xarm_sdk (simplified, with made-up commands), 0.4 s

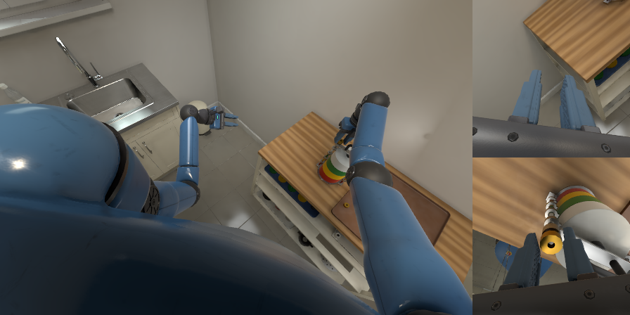R 718 -228 1115, 0 0 -100, 20 -98 0, 30. L 602 265 1139, 60 -63 -50, -78 -32 -53, 26. Base. Camera 91 28 1755, 46 21 -86, 41 -91 0
right.set_servo_cartesian([718.2, -228.1, 1115.2, -179.8, 0.1, 11.8])
right.set_gripper_position(274)
left.set_servo_cartesian([602.2, 265.3, 1139.5, -133.3, -43.2, -103.6])
left.set_gripper_position(233)
base.move(0.0, 0.0, 0.0)

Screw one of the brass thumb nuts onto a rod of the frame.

right.set_servo_cartesian([718.9, -228.1, 1114.1, -179.8, 0.1, 45.7])
right.set_gripper_position(360)
left.set_servo_cartesian([602.7, 265.0, 1139.2, -133.3, -43.2, -103.5])
base.move(0.1, 0.0, 0.0)
